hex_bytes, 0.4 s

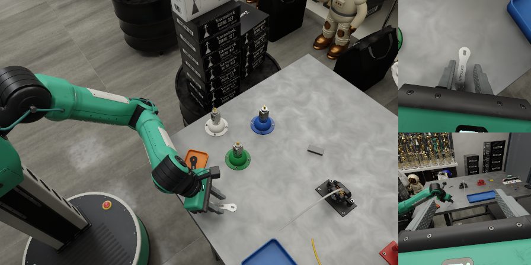R -443 500 -6, 92 7 37, 38 -10 -92, 110. L -24 842 324, 56 83 -9, -16 0 -99, 33. Camera 1722, -8 82 56, 100 10 0

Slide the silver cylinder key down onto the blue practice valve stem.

8008008008008008000007EF7EB843800800800B25
